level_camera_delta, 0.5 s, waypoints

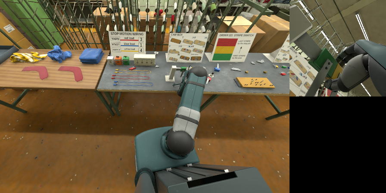R 400 620 717, 35 16 92, 10 -99 13, 46, tips 15 16 125, 21 77 125, 4 77 125. Base. Camera 758, 0 83 55, 100 0 0

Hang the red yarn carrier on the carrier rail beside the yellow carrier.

R516487462482506504508t500496500i500504500m501504500 B500500500
